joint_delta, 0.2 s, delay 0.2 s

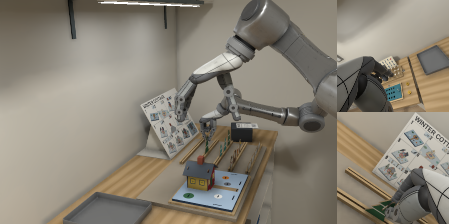R joints 10 34 4 93 22 -67 19, 613 -543 901, 4 -1 -100, 96 -28 4, 0, tips 17 43 134, 18 59 135, 7 47 79, -11 44 70. L joints 56 66 -35 133 61 -96 68, 589 251 1248, 0 0 -100, -100 0 0, 104, tips 9 10 133, 25 -112 135, 6 -113 135, -11 -113 131. Torso joints 850. Base. Camera 575 996 1465, 14 -95 -27, -99 -13 -3

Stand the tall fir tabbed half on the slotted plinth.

R513500495564489429530500t500506498i501494498m500500495r500500496 L499500500500500501500500 B500500500
